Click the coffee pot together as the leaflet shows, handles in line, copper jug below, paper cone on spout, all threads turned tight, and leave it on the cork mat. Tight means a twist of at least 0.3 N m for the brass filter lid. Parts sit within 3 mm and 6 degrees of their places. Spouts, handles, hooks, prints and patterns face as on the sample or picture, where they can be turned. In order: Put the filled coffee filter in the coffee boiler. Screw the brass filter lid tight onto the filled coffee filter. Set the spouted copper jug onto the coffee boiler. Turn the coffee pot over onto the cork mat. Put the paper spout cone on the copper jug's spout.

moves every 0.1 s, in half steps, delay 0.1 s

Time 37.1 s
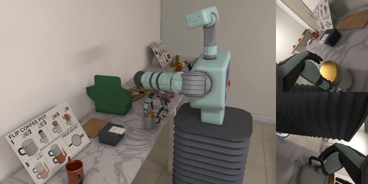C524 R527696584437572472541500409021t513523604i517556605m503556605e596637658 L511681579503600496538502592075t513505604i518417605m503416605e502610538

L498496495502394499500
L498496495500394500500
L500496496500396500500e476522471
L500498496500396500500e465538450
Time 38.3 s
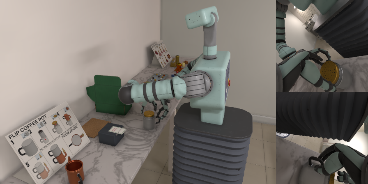C524 R527696584437572472541500409021t513523604i517556605m503556605e597637658 L510681578499600503412501453076t513505604i518417605m503417605e482616499

L505496496502420499500
L505496498504456498500
hold
hold
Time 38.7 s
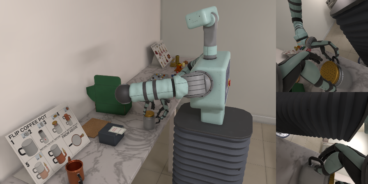C524 R527696584437572472541500409021t513523604i517556605m503556605e597637658 L511680578498600504436502424076t513505604i518417605m503417605e480612494

hold
hold
L503498497
hold
hold
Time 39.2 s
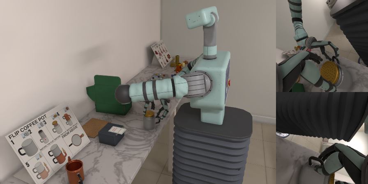C524 R527696584437572472541500409021t513523604i517556605m503556605e597637658 L511681578498600504435502424076t513505604i518417605m503417605e480612494

L501506497495500498500
L499512498491500495500
L501516497
L501516497
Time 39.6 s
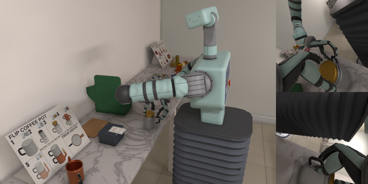C524 R527696584437572472541500409021t513523604i517556605m503556605e597637658 L510683578501600500435501424076t513505604i518417605m503417605e481614495

L501510497
hold
hold
Lt500496500i500504500m500503500
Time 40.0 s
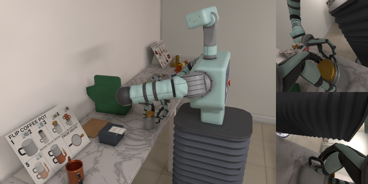C524 R527696584437572472541500409021t513523604i517556605m503556605e597637658 L510685578500600500435500424074t513504604i518418605m503417605e481615495

Lt500494500i500506500m500505500
Lt500494500m500505500
Lt500494500i500501500m500505500
Lt500499500i500499500m500505500
Lm500501500
Lt500482500i500512501m500505500
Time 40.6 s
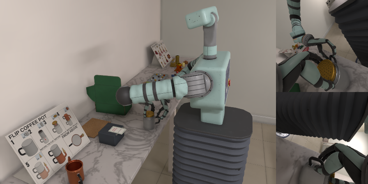C524 R527696584437572472541500409021t513523604i517556605m503556605e597637658 L510685578500600500435500424065t513499604i518421605m503422605e481615495

Lt502465495i499523499m501511499
Lt503454489i499531496m501516498
hold
Lt503456488i499531495m501518497
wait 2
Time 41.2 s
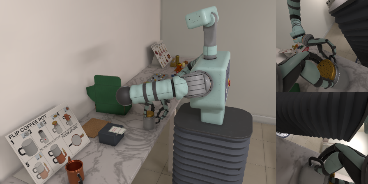C524 R527696584437572472541500409021t513523604i517556605m503556605e597637658 L510685578500600500435500424060t513496605i519424605m503423605e481615495

L501498497500528500500
L501498497500556500500
L502498499500576500500
Ri501500500 L500500500500590500500
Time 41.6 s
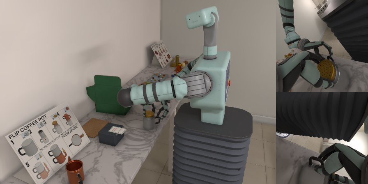C524 R527696584437572472541500409021t513523604i517556605m503556605e597637658 L510685578500600500416500445060t513496605i519424605m503423605e482618497

L501500502500600500500e529506585
L503500501501606502500
Ri500499500 L502500499501606502500
L502500499499606503500
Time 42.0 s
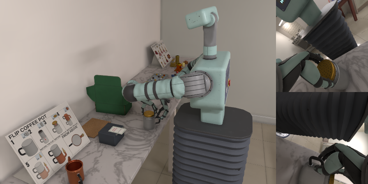C524 R527696584437572472541500409021t513523604i518557605m503556605e597637658 L510685578501600501404501529060t513496605i519424605m503423605e490620519

L502500499499608503500
Ri500498500 L502500499499608503500e549490570
L502500499501606502500
L501500497501608502500
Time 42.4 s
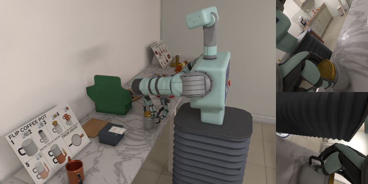C524 R527696584437572472541500409021t513523604i518556606m503556605e596637658 L510685579501600500455500589060t513496605i519424605m503424605e499618533

Ri499498499 L501500497499608503500
L502500499499602503500
L502500499501576502500e503500501
L501500497501550502500
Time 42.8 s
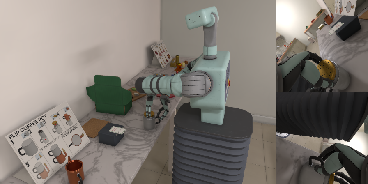C524 R527696584437572472541500409021t513523604i517556605m503556605e596637658 L511685579501600499526500597060t513496605i519424605m503424605e502619535

L500500496501538502500e497498497
L501500497503534501500
L501500497503534501500
L501500497501536502500e497506493
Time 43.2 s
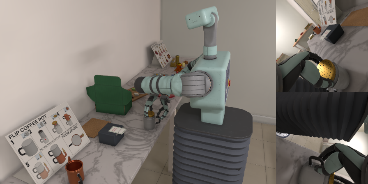C524 R527696584437572472541500409021t513523604i517556605m503556605e596637658 L511685579501600500552500586060t513496605i519424605m503424605e501619534

L501500497501536502500e495498494
Ri501499500 L502500495503534501500
L502500495502534499500
L501500497500536500500t504455488m500516498
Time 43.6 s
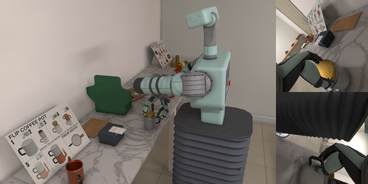C524 R527696584437572472541500409021t513523604i518556605m503556605e596637658 L511685579501600499573500568060t513496605i519424605m503424605e499619532

L501500497501536502500
Ri500499500 L501500497503536501500
L501500497502548499500
L500500496502556499500
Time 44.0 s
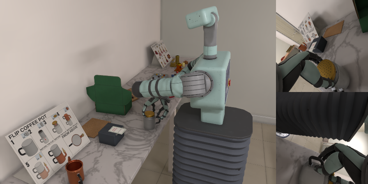C524 R527696584437572472541500409021t513523604i518556605m503556605e596637658 L511685579501600499591500542059t514496605i518424605m502424605e497624527

L500500496503540501500
Ri499499500 L501500497503520501500
L501500497
hold
